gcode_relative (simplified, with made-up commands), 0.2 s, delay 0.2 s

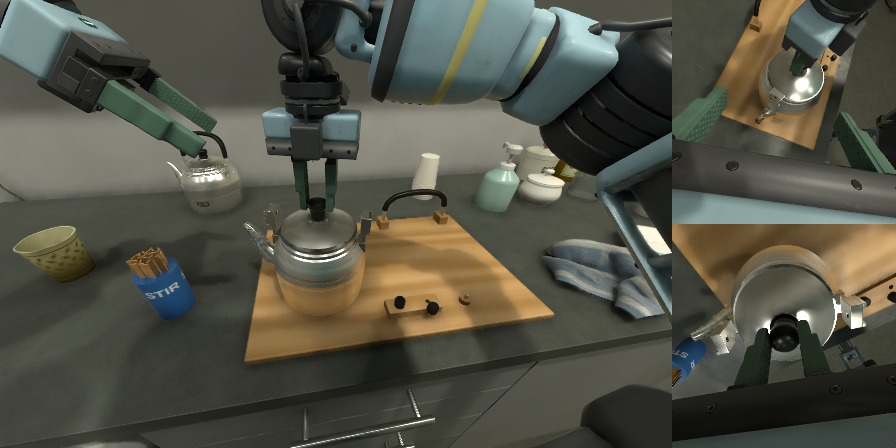R 470 -73 188, 2 0 -100, -40 -92 -1, 28. L 491 61 291, 4 -71 -70, -100 -7 0, 110. Base. Head -15 34. Camera 177 -23 347, 80 -21 -56, -26 -97 0

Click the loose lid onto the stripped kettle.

T1 G91 G1 X0.1 Y0.1 Z5.0 A-0.3 B-0.1 C-0.2 S38.6
